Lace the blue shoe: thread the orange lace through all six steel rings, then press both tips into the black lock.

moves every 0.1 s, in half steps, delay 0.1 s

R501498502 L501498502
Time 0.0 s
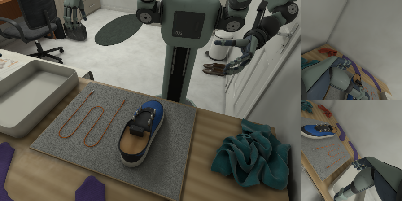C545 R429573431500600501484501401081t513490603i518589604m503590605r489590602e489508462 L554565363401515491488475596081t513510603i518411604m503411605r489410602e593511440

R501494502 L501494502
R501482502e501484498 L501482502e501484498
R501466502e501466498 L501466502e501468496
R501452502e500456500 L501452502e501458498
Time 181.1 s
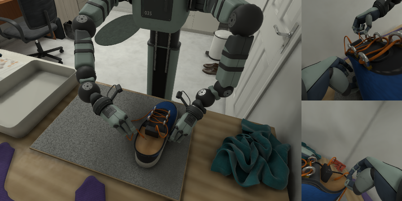C545 R492613328561573468541437435000t515532591i516543592m505537554r492535548e434572424 L521638339448583479531541585007t514475590i515446592m505464562r492466555e571548385

R509450513450474543500 L475498508
R504460516452474543500 L471498509
R502466517450474543500 L466498510t504500501
R499472518450472543500 L464496509t505500501
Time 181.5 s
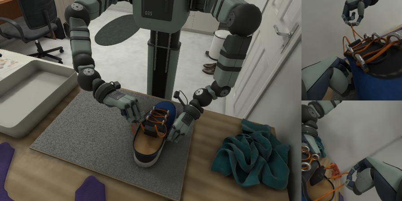C545 R495603329545574450572437470000t515532591i516543592m505537554r492535548e431562423 L518638339448583479531542585007t511474590i515446592m505464562r492466555e569547385

R497478520452474543500 L464498509t506500501
R496482522452474541500 L466498510
R496488522455476540500t500506497 L471498509t507500502
R497492520457478536500e498474501 L475496508t508500502
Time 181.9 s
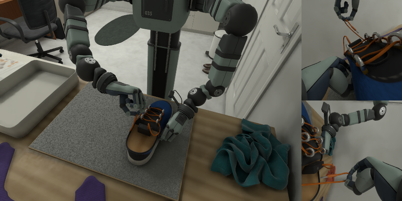C545 R494598332534564431591459507000t515532591i516543592m505537554r492535548e430552423 L513638340448583479532542585007t511475590i515446592m505464562r492466555e566547385

R497494518460480533500 Lt508500501
R499496512468484529500 L499488504
R502498509476486523500 L516476500t507499500
R504498507481490516500 L527460491495494497500
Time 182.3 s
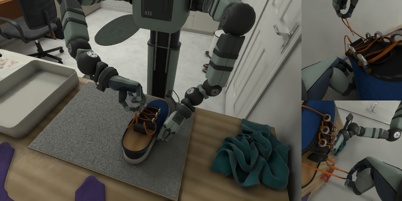C545 R494597335531550419595488529000t515532591i516543592m505537554r492535548e429545424 L511637340448583479532542585007t516475591i515446592m505464562r492466555e565547385

R503498505487494509500 L529450483488490491500t499499500
R501498504495498505500 L516448477485488488500t495500500
L501450473481486485500
R498498501500500500500 L493450471479486484500
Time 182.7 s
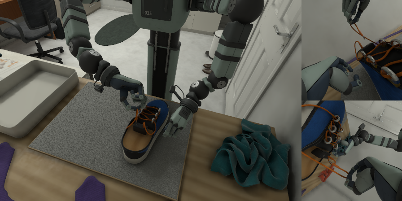C545 R494596335531544416594499534000t515532591i516543592m505537554r492535548e430543424 L516628336454584470529546584006t518474591i515446592m505464562r492466555e567538386

L492454473481486485500
L494466484486490490500
R501498504 L498480493493494496500
hold
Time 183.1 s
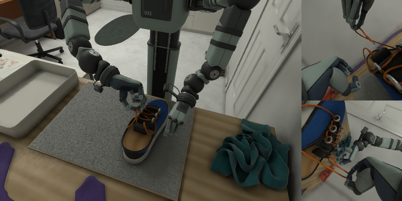C545 R494596335532544416594499534000t515532591i516543592m505537554r492535548e430543424 L515619330466583456526554580007t515474591i515446592m505464562r492466555e564530388

hold
hold
hold
hold
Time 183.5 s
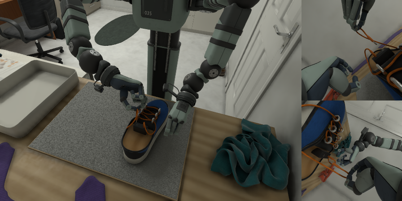C545 R494596335531544416594499534000t515532591i516543592m505537554r492535548e430543424 L516618329467583454526554580007t515474591i515446592m505464562r492466555e564530388

L499498502
R500500500
hold
hold
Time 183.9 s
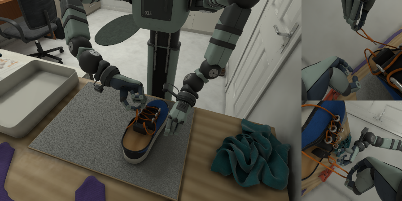C545 R494596335531544416594499534000t515532591i516543592m505537554r492535548e430543423 L516618329467583455526554580007t515474591i515446592m505464562r492466555e564530388

hold
hold
hold
hold
